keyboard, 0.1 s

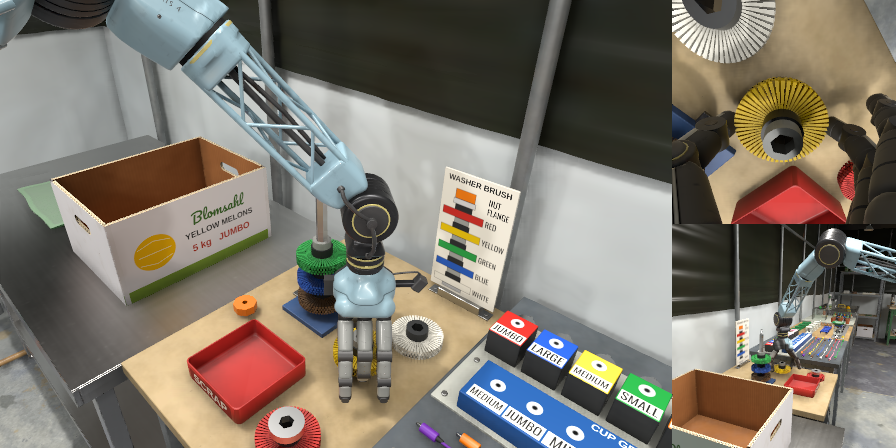R 47 618 610, 0 100 -2, 1 -2 -100, 90, tips 0 -60 176, 30 95 176, 0 53 178, -30 95 177. Camera 664, 0 51 86, 100 0 0

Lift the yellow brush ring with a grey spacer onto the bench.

> a1 f7 x13 thumb 0 -11 0 middle 0 15 2
